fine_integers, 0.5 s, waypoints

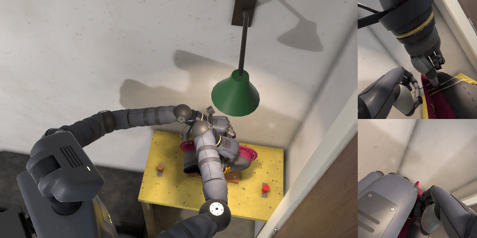R 635 42 216, 7 8 -99, 77 -63 0, 0, tips 18 39 107, 19 51 108, 7 44 72, -10 40 64, -21 39 58. L 671 82 222, 38 -39 -84, -65 53 -55, 0, tips 18 -39 106, 20 -51 108, 6 -44 67, -10 -42 60, -22 -40 55. Base. Camera 119 -448 1487, 28 47 -83, 87 -50 1
63477,4227,21608,-27962,-13243,-1443,0,1775,3865,10650,1920,5095,10782,662,4414,7182,-977,4048,6383,-2125,3932,5753,67119,8195,22222,-11959,25754,-8019,0,1779,-3946,10606,1952,-5120,10787,633,-4398,6748,-1022,-4159,6028,-2175,-4039,5453,0,0,0

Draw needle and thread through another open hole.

63474,4247,21586,-27959,-13246,-1439,0,1847,4302,10426,2006,4648,10533,662,4414,6882,-975,4143,6091,-2131,4033,5484,67121,8209,22190,-11960,25753,-8015,0,1800,-3653,10615,2002,-5332,10800,637,-4387,6721,-1031,-4176,6016,-2144,-4038,5396,-1,0,-2
